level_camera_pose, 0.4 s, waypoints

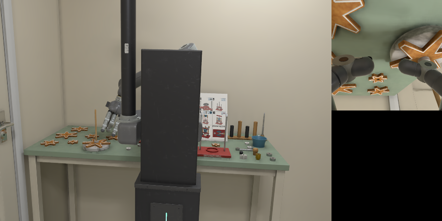R -319 422 1524, -38 91 -19, 21 -12 -97, 32, tips 0 -29 157, 30 119 162, 0 26 160, -30 121 160. Base. Camera 491, 0 19 98, 100 -2 0
R420605631462591481521488403032t500500500i500500500m500500500r500500500 B500500500

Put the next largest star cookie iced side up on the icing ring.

R407605649464592484514488402032i500505496r500502497
